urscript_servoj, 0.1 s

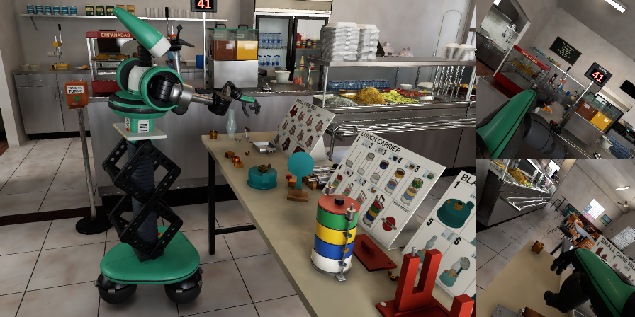R joints 75 6 -73 68 16 -81 75, 660 15 150, 26 -7 -96, 93 -27 27, 39, tips 15 20 124, 24 74 125, 7 74 125, -10 40 66, -21 39 60. L joints 51 -6 -1 139 115 90 -112, 404 380 531, 90 40 -17, 36 -91 -21, 96, tips 15 12 123, 21 -106 124, 4 -106 125, -13 -107 122, -28 -104 102. Torso joints 294. Base. Camera -510 -1726 646, 49 80 -35, 85 -52 2
servoj([1.3129, 0.0989, -1.2713, 1.1829, 0.2818, -1.4139, 1.3168]) # right
rq_move(152) # right
set_thumb([0.015, 0.020, 0.124]) # right
set_index([0.024, 0.074, 0.125]) # right
set_middle([0.007, 0.074, 0.125]) # right
set_ring([-0.010, 0.040, 0.066]) # right
set_little([-0.021, 0.039, 0.060]) # right
servoj([0.8984, -0.0981, -0.0201, 2.4180, 2.0136, 1.5728, -1.9602]) # left
rq_move(0) # left
set_thumb([0.015, 0.012, 0.123]) # left
set_index([0.021, -0.106, 0.124]) # left
set_middle([0.004, -0.106, 0.125]) # left
set_ring([-0.013, -0.107, 0.122]) # left
set_little([-0.028, -0.104, 0.102]) # left
set_torso([0.294])
set_base([0.000, 0.000, 0.0000])

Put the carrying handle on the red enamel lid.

servoj([1.2534, 0.1886, -1.2961, 1.3614, 0.2550, -1.4785, 1.3757]) # right
rq_move(154) # right
set_middle([0.007, 0.073, 0.125]) # right
set_little([-0.021, 0.039, 0.059]) # right
servoj([0.9034, -0.0976, -0.0167, 2.4160, 2.0157, 1.5733, -1.9625]) # left
set_torso([0.293])
set_base([0.000, 0.000, 0.0002])
